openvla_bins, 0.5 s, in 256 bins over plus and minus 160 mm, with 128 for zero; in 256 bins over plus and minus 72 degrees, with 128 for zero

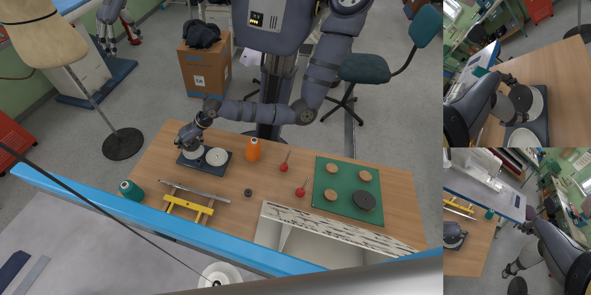R -305 -333 661, 6 59 80, -55 69 -47, 96, tips 15 -12 123, 21 106 124, 4 106 125, -13 107 122, -28 104 102. L -128 -16 873, 4 60 80, 99 -15 6, 66, tips 15 -6 124, 24 -88 125, 6 -88 125, -10 -42 56, -22 -42 51. Base. Camera 758, -6 -59 -80

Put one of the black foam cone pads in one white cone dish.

128 128 128 128 128 128 255 128 128 128 128 128 128 128 128 128 128 128 128 128 128 128 130 139 144 129 128 128 138 128 128 128 128 128 128 128 128 128 128 128 128 128 128 128 128 128 128
